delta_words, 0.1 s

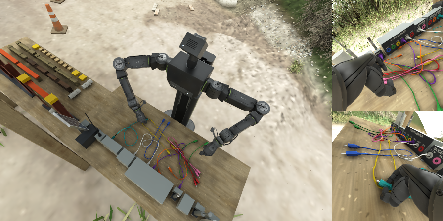R -63 1183 620, 33 94 11, 30 0 -95, 3, tips 16 26 90, 15 48 92, 5 37 53, -8 34 49, -18 34 44. L 332 1011 325, -20 97 16, 63 1 78, 16, tips 14 -20 90, 14 -59 91, 5 -36 62, -9 -34 56, -18 -33 50. Base. Camera 1182, 8 85 52, 100 -9 0

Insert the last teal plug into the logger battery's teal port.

R right 1 down 1 close 3t502523485i506475480m500501499r499501499l500500500 L right 0 open 1t500500500i500500500m500500500r500500499l501500499 B500500500
